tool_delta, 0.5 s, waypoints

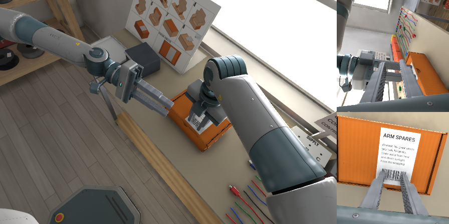R 146 521 237, 1 100 1, 65 0 -76, 35. L 35 441 243, 84 15 -52, -28 94 -20, 30. Base. Camera 601, 8 88 46, 100 -9 0

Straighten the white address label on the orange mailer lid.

R499508474501499500503 L490487483499500500508 B500500500
